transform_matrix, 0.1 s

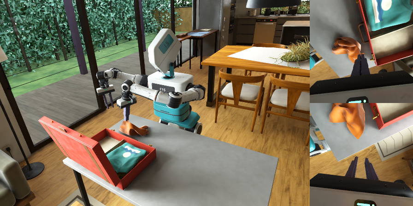R 362 -366 932, -1 12 -99, 84 -54 -7, 28. L 456 -103 947, 1 -20 -98, 98 -19 5, 2. Base. Camera 1317 820 1672, -71 -55 -45, -58 81 -7
right matrix: 0.549 0.836 -0.007 0.362 0.830 -0.544 0.120 -0.366 0.097 -0.072 -0.993 0.932; gripper: 0.028
left matrix: 0.199 0.980 0.011 0.456 0.961 -0.194 -0.197 -0.103 -0.191 0.049 -0.980 0.947; gripper: 0.002
base: 0.000 0.000 0.000

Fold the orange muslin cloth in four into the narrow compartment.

right matrix: 0.650 0.760 -0.001 0.364 0.756 -0.646 0.103 -0.350 0.077 -0.068 -0.995 0.923
left matrix: 0.193 0.981 0.010 0.455 0.961 -0.187 -0.203 -0.099 -0.197 0.049 -0.979 0.945; gripper: 0.003
